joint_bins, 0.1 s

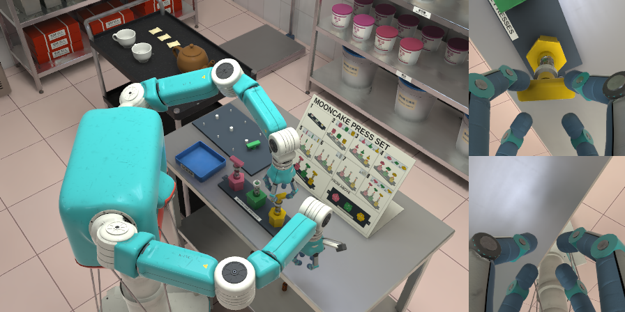R joints 84 45 -72 77 -88 90 27, 547 -205 103, -1 0 -100, -93 -36 1, 27, tips 0 -20 123, 20 0 123, 0 20 123, -20 0 123. L joints 111 25 -94 72 -64 79 122, 488 6 161, 0 0 -100, 54 84 0, 42, tips 0 28 123, 28 0 123, 0 -28 123, -28 0 123. Torso joints 424. Base. Camera 319 -1009 1339, 2 71 -71, 100 -4 -1

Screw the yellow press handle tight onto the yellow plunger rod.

128 128 128 128 128 128 128 54 128 128 128 128 128 128 128 128 128 128 128 128 126 127 127 129 127 126 130 85 128 128 128 128 128 128 128 128 128 128 128 128 128 128 128 128
